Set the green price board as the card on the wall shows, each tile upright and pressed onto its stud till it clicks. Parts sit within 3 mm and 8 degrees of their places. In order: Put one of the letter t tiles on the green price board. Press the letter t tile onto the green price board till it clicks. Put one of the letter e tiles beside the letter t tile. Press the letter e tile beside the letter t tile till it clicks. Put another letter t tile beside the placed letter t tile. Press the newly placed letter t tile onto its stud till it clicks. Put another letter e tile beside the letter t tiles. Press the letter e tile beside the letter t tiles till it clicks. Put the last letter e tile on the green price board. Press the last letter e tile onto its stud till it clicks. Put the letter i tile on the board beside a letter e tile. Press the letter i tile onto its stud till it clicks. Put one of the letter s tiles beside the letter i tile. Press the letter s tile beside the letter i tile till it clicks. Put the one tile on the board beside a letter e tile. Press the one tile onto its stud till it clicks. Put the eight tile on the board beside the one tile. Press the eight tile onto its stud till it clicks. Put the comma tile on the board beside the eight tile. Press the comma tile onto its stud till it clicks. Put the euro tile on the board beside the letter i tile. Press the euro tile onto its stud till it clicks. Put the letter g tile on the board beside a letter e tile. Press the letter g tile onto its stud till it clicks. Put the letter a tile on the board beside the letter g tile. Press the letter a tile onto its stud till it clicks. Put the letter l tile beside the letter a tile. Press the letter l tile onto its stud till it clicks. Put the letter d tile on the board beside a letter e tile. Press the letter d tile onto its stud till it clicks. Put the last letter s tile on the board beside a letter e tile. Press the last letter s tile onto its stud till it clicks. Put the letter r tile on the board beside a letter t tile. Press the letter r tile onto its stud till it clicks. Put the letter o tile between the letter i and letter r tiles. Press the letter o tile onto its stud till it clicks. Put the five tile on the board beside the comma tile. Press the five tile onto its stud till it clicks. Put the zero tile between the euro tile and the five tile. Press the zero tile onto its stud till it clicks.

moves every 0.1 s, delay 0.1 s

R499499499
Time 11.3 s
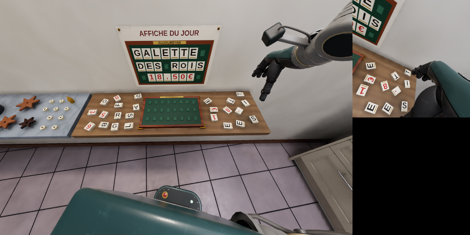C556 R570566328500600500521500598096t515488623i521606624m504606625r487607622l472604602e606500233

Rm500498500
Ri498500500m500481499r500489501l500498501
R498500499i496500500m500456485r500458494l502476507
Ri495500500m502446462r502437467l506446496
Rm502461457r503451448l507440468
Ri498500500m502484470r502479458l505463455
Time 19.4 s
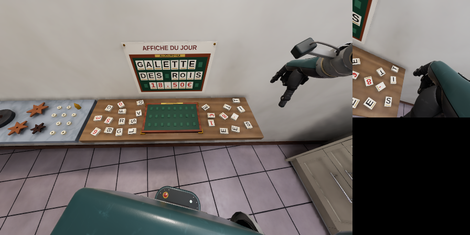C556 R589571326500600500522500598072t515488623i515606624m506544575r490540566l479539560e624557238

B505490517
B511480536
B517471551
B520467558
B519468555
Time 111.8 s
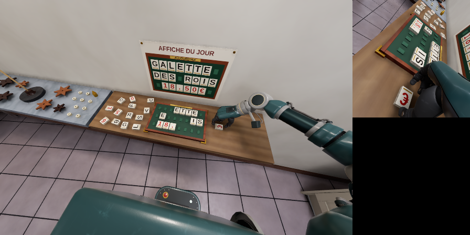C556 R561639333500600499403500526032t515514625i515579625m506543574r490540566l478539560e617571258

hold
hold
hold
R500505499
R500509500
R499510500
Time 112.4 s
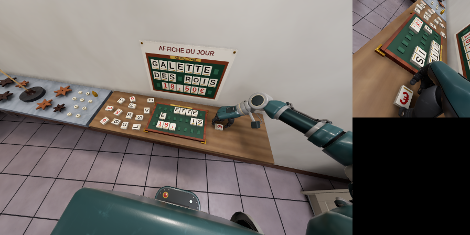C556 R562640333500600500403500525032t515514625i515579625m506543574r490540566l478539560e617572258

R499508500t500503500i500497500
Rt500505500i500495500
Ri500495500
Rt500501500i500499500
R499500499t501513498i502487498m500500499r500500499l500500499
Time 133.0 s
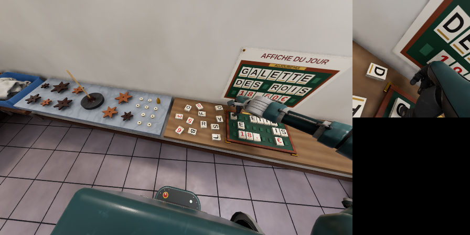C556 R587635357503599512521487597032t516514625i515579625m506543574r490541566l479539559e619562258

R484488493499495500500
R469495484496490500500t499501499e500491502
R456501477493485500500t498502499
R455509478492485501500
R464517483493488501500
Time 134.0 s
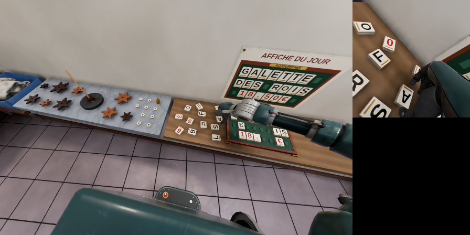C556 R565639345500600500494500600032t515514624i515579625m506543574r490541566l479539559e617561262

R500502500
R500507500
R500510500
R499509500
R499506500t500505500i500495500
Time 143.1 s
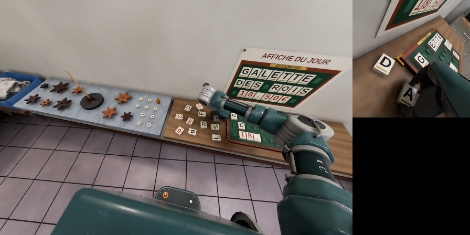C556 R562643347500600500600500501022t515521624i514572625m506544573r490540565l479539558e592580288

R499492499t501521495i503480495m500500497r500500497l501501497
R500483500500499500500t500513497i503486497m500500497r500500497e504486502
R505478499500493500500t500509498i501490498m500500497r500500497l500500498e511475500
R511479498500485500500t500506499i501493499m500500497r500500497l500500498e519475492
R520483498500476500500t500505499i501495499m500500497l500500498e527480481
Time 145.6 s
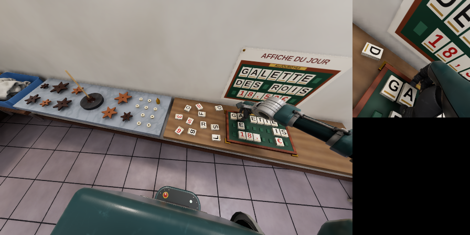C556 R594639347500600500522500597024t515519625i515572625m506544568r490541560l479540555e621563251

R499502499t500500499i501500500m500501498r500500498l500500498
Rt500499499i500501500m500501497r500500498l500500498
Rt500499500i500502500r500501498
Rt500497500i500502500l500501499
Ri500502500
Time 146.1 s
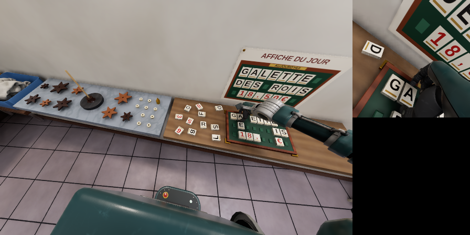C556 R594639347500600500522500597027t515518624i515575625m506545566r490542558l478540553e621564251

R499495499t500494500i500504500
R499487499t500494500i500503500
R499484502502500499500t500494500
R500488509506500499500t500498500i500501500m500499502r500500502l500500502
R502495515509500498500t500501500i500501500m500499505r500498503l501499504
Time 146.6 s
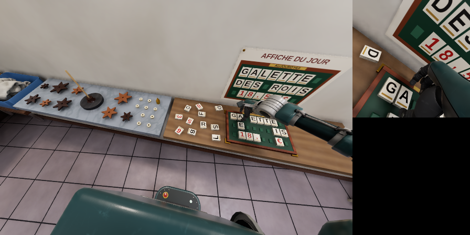C556 R595634349501600504522496597034t515512624i515578625m506544566r490542558l478541553e621563250

R503498517510500498500m500500506r500499503l500500503
R502502512508500499500m500500505l500500502
R500509504m500500504r500500502l500500502
R499513499r500500502e498503505
R498518497t501501501r500500502
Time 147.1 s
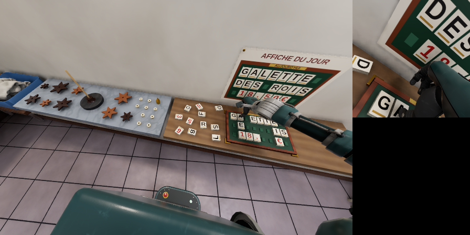C556 R596635355503599515522485596033t514514623i515579625m506544574r490541563l478540557e621565252

R499520498t501501501r500500502l500500501
R500520498t503501501r500500502
Rt504500502
Rr500499501l501499501
Rt505499502
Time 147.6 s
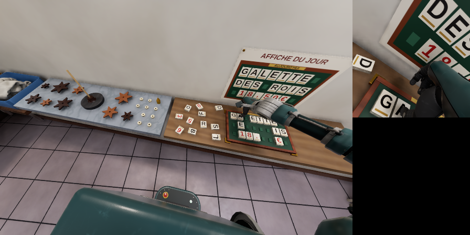C555 R596636356502599514522486597031t512515624i515579625m506544574r490541565l478540559e621565254

R501511499t505498502
R502496500t506498502
R498488498501497499500
R491488493502491499500t502499500
R483492484501483499500t498500499
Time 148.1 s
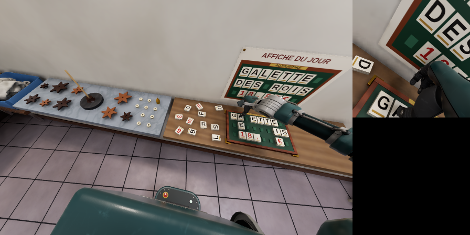C556 R595632353502599513516487598033t518514626i515579625m506544574r490540566l479539559e621563249

R477496477499475500500t497501499
R473498475497470500500
R472498474497468500500
R471499474497467500500
R471499474497467499500
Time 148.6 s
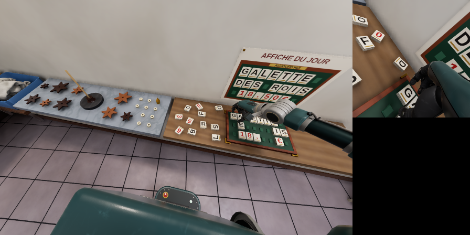C556 R581632341497600509463491592032t515515625i515579625m506544574r490540566l479539559e623558244

R470499474497467499500
R470499474497467499500e499501504
R469500474498467499500e498503507
R469500474498467499500e497505510
R470503473498467498500e496506513
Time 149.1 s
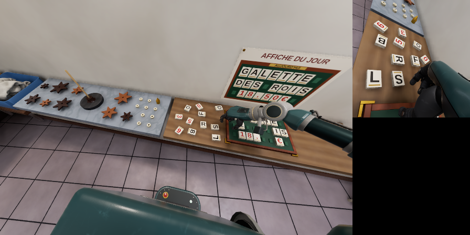C556 R566632327497600503416496555032t515515625i515579625m506544574r490540566l479539559e623559246

R471508474498467498500e495507516
R475513477499472498500e494508517
R480516483499479498500e494507516
R487513489499487499500
hold
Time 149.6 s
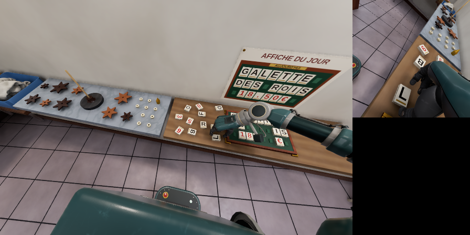C556 R554639317500600500401500512032t515515625i515579625m506544574r490540566l479539559e620562254

R499501498500499500500
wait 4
R499500500
hold
hold
hold
R499504501
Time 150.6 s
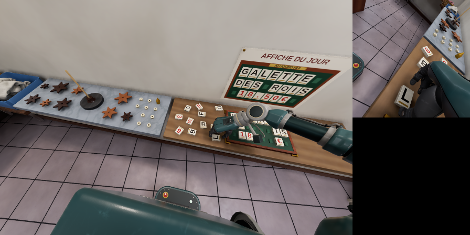C556 R554639317500600500401500511032t515515625i515579625m506544574r490540566l479539559e620562254

R499509502
R499510501
R499508500t500503500i500497500
R498504499t500505500i500495500
R498501499i500495500
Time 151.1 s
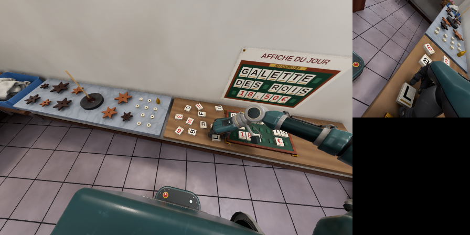C556 R554643317500600500401500511030t515516625i515578625m506544574r490540566l479539559e619564255

Rt501509498i501491499
Rt502530492i503472492m500500497r500501498l500500498
Rt503535488i505466488r500500497
R499499499t501524494i503475493m500500497r500500497l501500497
R499491499t502520495i500479494m500500497r500500497
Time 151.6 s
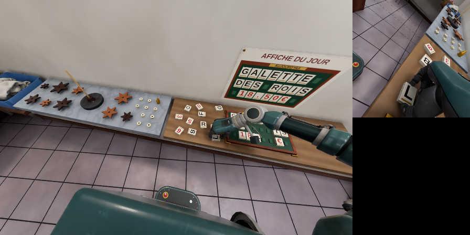C556 R554643318500600500401500511021t514523624i522573626m506544571r490540563l479539557e619564255

R500482500500501500500t505518496i496480495m500500497r500500497l501501498
R505479503501506500500t505514497i500485497m500500497r500500497l500500498
R512480506500513500500t502510498i500490498m500500497r500500497l500500498
R521483512500522499500t500507499i500493499m500500497l500500498e506489484
R527488516500529499500t499505499i501495499m500500497r500501498l500501498e507489480
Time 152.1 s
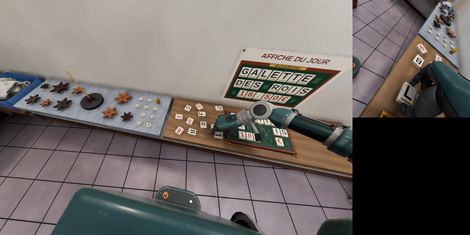C556 R558634320500600500403500525023t517521624i515573625m506544567r490540559l479540554e622560249

R530493518500531500500t499503499i501496499m500501498e506492481
R531497518500532500500t500502500i501497500m500500501r499502500l500501500
R531498518500532499500t500504499i501495499m500500502r499501502l500500502
R531499518500532499500t500510498i501491498
R530499518501533499500t501516497i502486497m500500499r500501500l501500500
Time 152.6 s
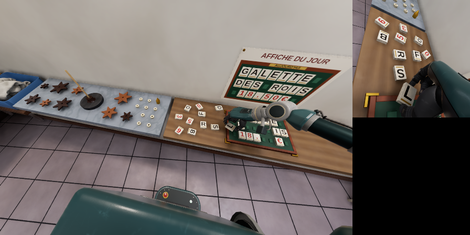C556 R576632329500600499434501575024t516520624i515573625m506544566r490542559l478541554e623557242

R530500518501533499500t501518496i502484496m500501498r500501498l500501498
R530501517500532500500t501519496i502482496m500501498
R531501518500532500500t501517496i501483496m500501498r500501498e499499505
R531502518501532499500l500500499e498499509
R529504517501531499500t501515497i502485497r500500499
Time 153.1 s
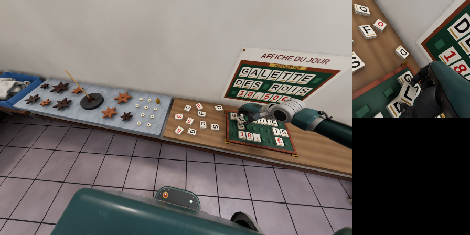C556 R593632339499600500488500599023t516521624i515572625m506545563r490543557l478542552e623556243

R522505513500525499500t501514497i502486497r500500499
R515505509500518499500t501513498i502487498
R507503504500510500500i501488498
Rt500512498
R499500499500500499500t500510498i501490498
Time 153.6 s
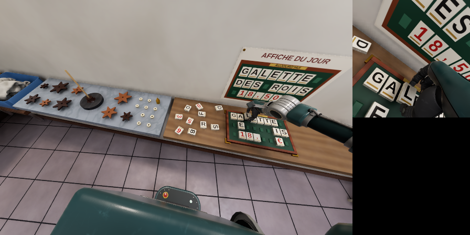C556 R603634345499600500523500597023t516521624i515573625m506545563r490543556l478542551e622557246

Rt500508499i501492499
Rt500506499i501493499
Rt500505499i501494499
Ri500495499m500499501r500500501
R498499498i500494499l501500501
Rt501509499i501491499
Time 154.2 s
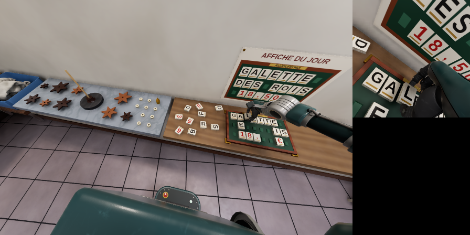C556 R603635345500600500522500597024t515520624i515573625m506545564r490543557l478542551e622557247

Rt501512498i502488498l501500500
Rm500501499r500500499l500500499
Ri501489498
Rt500510498i500491498
R499502499t500508499i500492499
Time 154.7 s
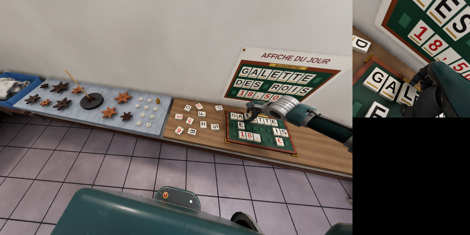C556 R603634345500600500522500597024t515521624i515573625m506545563r490543556l478542551e622557247

R499507499t500507499i501493499m500499501l501500501
R499510500t500506499i501494499r500500501
R499509500t500505499i501495499m500499502r500499502l501499502
R499506499t500503500i500497500m500500501r500500501l500500501
R499502499t500501500i499500500m500501499r500500499l500500499
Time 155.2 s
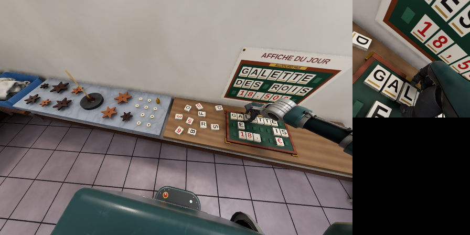C556 R603639345500600500522500597024t515520624i515573625m506544565r490542558l479541553e622559248

Rt500499500i500501500
Rt500499500i500502500l500500499
R499500499t500498500i500502500
Rt500498500i500502500
Rm500500501
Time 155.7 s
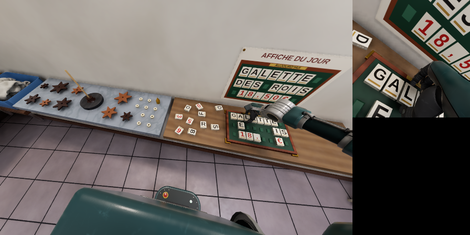C556 R603639345500600500522500597028t515518624i514576625m506545563r490542557l478541551e622559248

hold
R499495499t500497500i500503500m500499502r500499502l500500501
R499487499m500499505r500499504
R499484503503499500500m500499507l501498505
R501488510506499499500m500499507r500497504l500499503
R502494515509500498500r500499505l501498504
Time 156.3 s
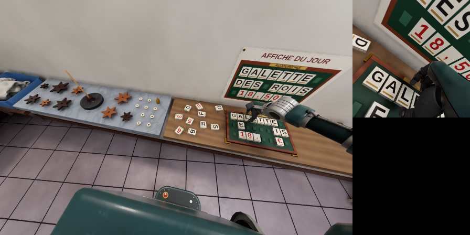C556 R604634346500600503522497598032t515514624i514579625m506544570r490541560l478540555e622558247

R502498517510500498500m500500503l501499503
R501502512508500498500r500501503
R499508505l500500502
R498514499
R498518497e498504505
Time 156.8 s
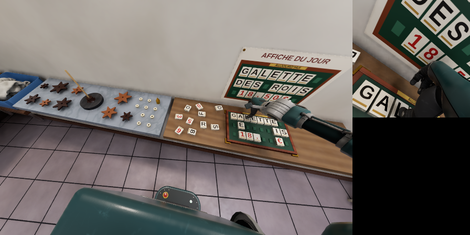C556 R605635353503599515521485596033t514514624i514579625m506544574r490540566l479539559e622561248

R499521498
R501520498
Rt504499501
hold
Rt505497502
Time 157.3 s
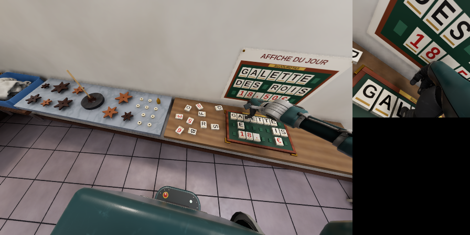C555 R605636354503599514521486597031t513516623i514579625m506544574r490540566l479539559e622561251

R501511499
R501495500t505497502
R498487503502504501500t505496502
R490487505502510503500t502498501
R479493505501519505500t498501499
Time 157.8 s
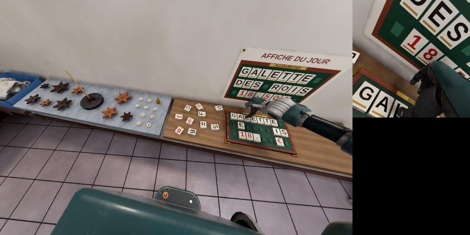C556 R604633353502599514526486596034t518513625i514579625m506544574r490540566l479539559e621560249

R471497507502527508500
R467498510503532511500e487509531
R466499511504534512500t499500500e484509534
R466499511505534511500e480513536
R465501510506534510500e477515536
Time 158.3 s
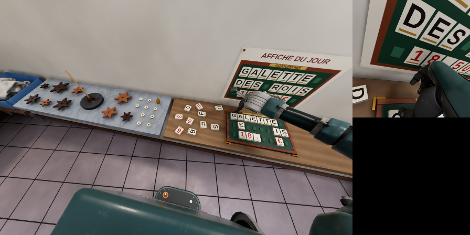C556 R590632358493598519568491572033t516514624i514579625m506544574r490540566l479539559e617564261

R465503510508533509500e473517537
R465508510509533508500e469520536
R469513509508529506500
R476516506506522504500
R485514503504513502500
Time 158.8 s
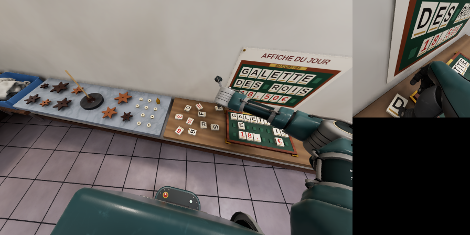C556 R571636365495593538599499516033t515514625i514579625m506544574r490540566l479539559e600576282

R493507500502505501500
R498501499501501500500
hold
hold
hold
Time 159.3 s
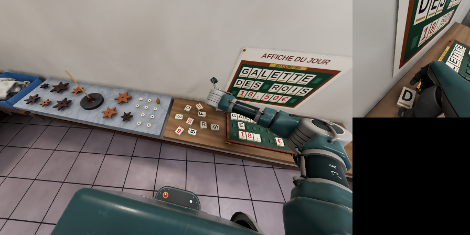C556 R569639366497591541600500508033t515514625i514579625m506544574r490540566l479539559e598578283

hold
R499499500
hold
R499499500
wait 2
R499505499
R500510498
R500510498
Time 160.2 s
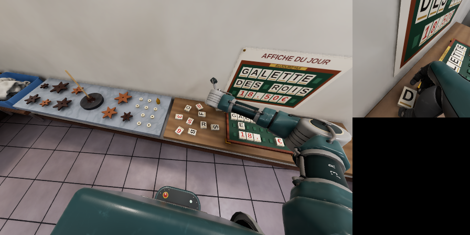C556 R569641366497591541600500508033t515514625i514579625m506544574r490540566l479539559e597579283

R499507499t500503500i501497500
R498504499t500505500i501495500
Ri500495500
Rt500505500i500496500
Rt499506499i500495499
